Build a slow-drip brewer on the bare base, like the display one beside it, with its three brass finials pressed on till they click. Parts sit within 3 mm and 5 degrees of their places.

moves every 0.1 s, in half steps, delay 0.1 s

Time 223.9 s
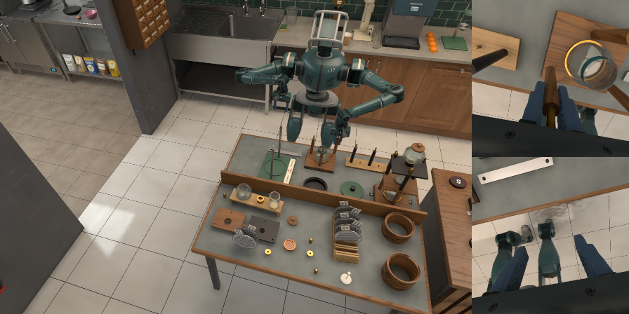C546 R556808647500600500404500528065e494768687 L635833591501600499404501527018e705755608

hold
L500500500500500500500
hold
hold
hold
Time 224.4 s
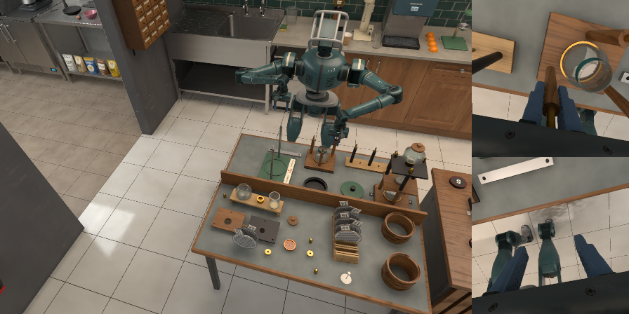C546 R556808647500600500404500528065e494768687 L635833590500600499404500527018e705756608

L502502508
L505506515
L505508515
L504508511
hold
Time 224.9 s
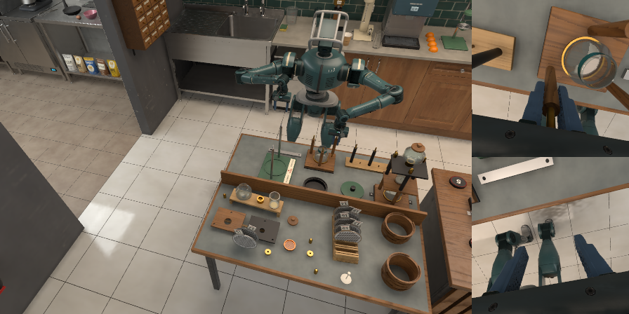C546 R556808647500600500404500528065e494768687 L635834593500600499404500528018e706756608

hold
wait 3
L501506502
L501514502499500498500
L500522500
L499526498
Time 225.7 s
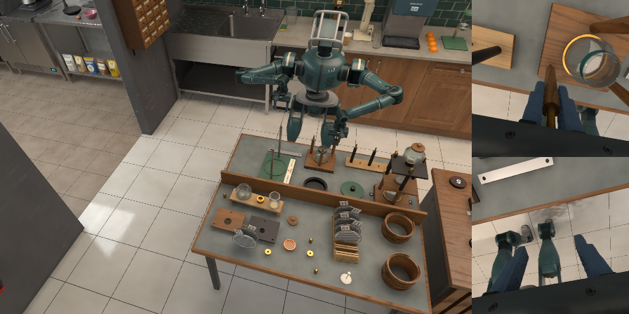C546 R556808647500600500404500528065e494768687 L636836594501600499404501527018e706757608

L500530500
L500530500
L500518500
hold
L500504500
